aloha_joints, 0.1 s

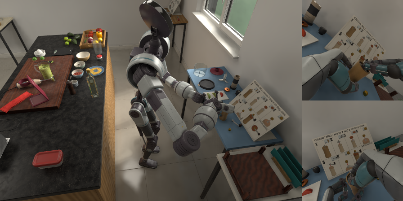R joints 69 49 -85 119 15 -50 124, 644 -15 981, 20 67 -71, 96 -29 -1, 4, tips 22 41 153, 24 75 155, 9 56 78. L joints 15 25 -38 109 -30 -31 135, 643 -1 909, 55 -79 -26, -82 -57 1, 32, tips 21 -22 153, 22 -92 154, 9 -55 78. Torso joints 554. Base. Camera 217 -1126 2036, -12 71 -69, 99 17 0
[0.267, 0.443, -0.657, 1.906, -0.517, -0.536, 2.359, 0.27, 0.021, -0.022, 0.153, 0.022, -0.092, 0.154, 0.009, -0.055, 0.078, 1.201, 0.850, -1.480, 2.074, 0.253, -0.869, 2.167, 0.04, 0.022, 0.041, 0.153, 0.024, 0.075, 0.155, 0.009, 0.056, 0.078, 0.554, 0.000, 0.000, 0.000]

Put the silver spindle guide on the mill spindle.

[0.266, 0.443, -0.657, 1.907, -0.517, -0.536, 2.359, 0.35, 0.021, -0.014, 0.153, 0.021, -0.101, 0.154, 0.009, -0.054, 0.085, 1.201, 0.850, -1.480, 2.075, 0.253, -0.870, 2.168, 0.12, 0.022, 0.032, 0.152, 0.023, 0.083, 0.154, 0.009, 0.056, 0.080, 0.554, 0.000, 0.000, 0.000]
